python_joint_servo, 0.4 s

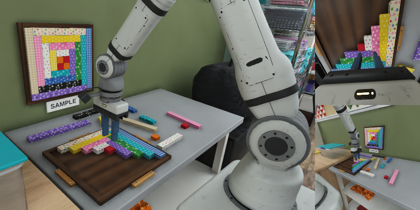R joints -15 26 119 0 36 100, 497 116 54, 0 0 -100, 100 7 0, 33. Torso joints 443. Base. Camera -43 513 434, 61 -70 -37, -72 -69 9
arm.servo_j([-0.257, 0.449, 2.075, 0.005, 0.620, 1.753])
arm.gripper.move(0.033)
torso.move(0.443)
base.move(0.000, 0.000, 0.000)

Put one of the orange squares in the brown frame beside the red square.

arm.servo_j([-0.079, 0.564, 1.828, 0.005, 0.752, 1.551])
